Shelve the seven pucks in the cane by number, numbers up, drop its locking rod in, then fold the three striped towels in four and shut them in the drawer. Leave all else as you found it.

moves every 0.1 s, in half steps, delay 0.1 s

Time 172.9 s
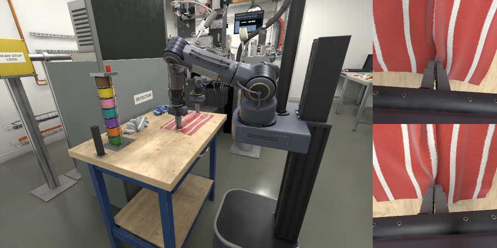C522 R518598572500600500410500545002e593524589 L485598498500600500590500456003e491494435

R487444493e486472495 L486444495
R480446490e477476492 L477446492
R470448486e468482490 L465450487
R464454483 L458454483
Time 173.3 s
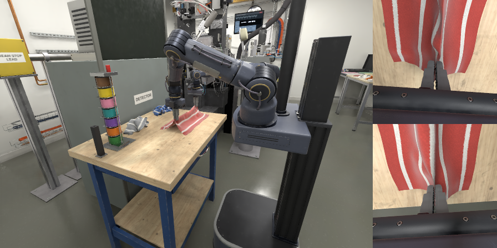C522 R514586570500600500410500544002e591518588 L481586497500600500590500456003e493488431

R459456479 L457458482
R458454478 L454456482
R459456479 L454456482
R459456479 L455458481
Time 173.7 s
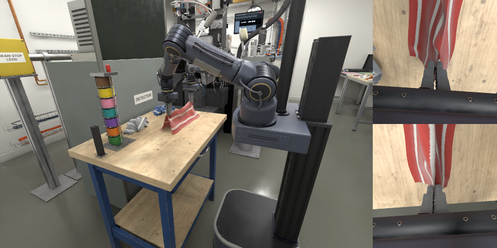C522 R504575565500600500410500544002e580512584 L470575493500600500590500456003e494485425

R459456479e458488478 L455458481
R461458480e457490476 L457458482501500501500
R477474487e471496484 L473474488
R495494493 L494494495
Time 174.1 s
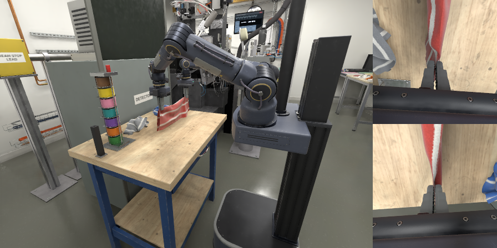C522 R497568562501600500410501544002e574510581 L461568490500600500590500456003e494484423

R514518494 L514518494
R526534489 L526534489
R530540485 L532540483
R533538484501500501500 L532538483
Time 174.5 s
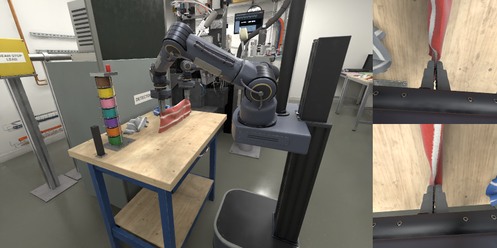C522 R500572560500600500410500544002e575511581 L464573488500600500590500456003e494484422

R533536484505500507500e530520517 L532534483505500507500
R533532484506500514500e533516517 L533532484506500514500
R535530483506500517500e539508517 L535530483508500518500
R535528483508500518500e540504515 L535528483509500519500
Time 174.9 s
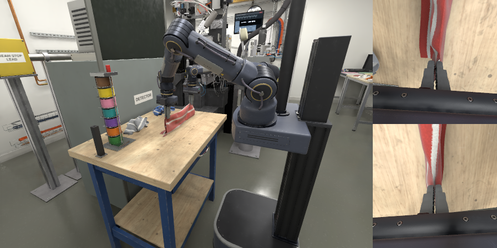C522 R508581556492600504411491544002e584514586 L472581484491600504589510456003e496481418

R536528481509500519500e537506513 L536528481509500519500
R536526481509500519500e536508511 L535526483508500518500
R536528481509500519500e536510511 L536526481509500519500
R535526483509500519500e530512509 L536526481511500518500
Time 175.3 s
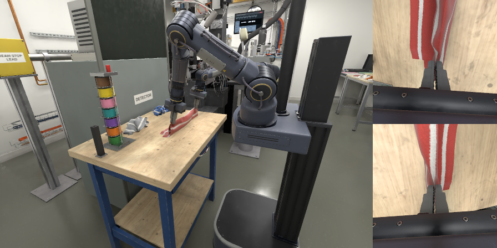C522 R515588553477597511413475543002e592515589 L479588481477597511587526457002e500475419

R536526481509500519500e530516509 L537528480511500518500e505494515
R536526481509500519500e529522507 L536528481508500518500
R536526481509500517500e527528509 L536528481508500518500
R536524481509500517500 L535524483509500519500
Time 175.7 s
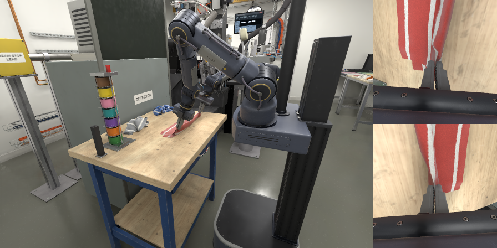C522 R523594549464592518418460541002e599520590 L487594477464592517582540459002e499477421

R535524483509500517500 L535522483509500517500
R532520483506500514500 L530520485508500512500
R529516483503500508500 L529516486506500508500e483534506
R529514486 L529514486
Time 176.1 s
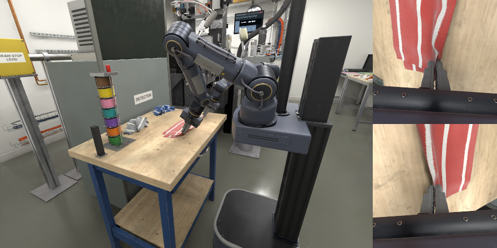C522 R529598546456587522422451539002e602525591 L494598474456587522578549461002e494484421

R529514486 L529514486
R525512488 L525512488
R515506492 L517508491
R507502495
